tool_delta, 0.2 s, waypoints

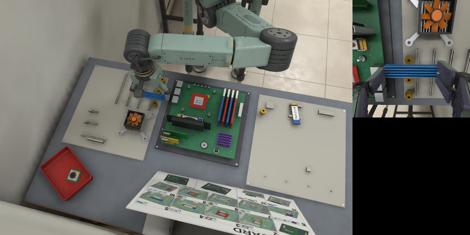R -138 830 482, 1 100 0, -97 1 25, 91. Base. Camera 1681, -6 90 43, 100 7 0

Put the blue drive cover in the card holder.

R507550504499500500491 B500500500
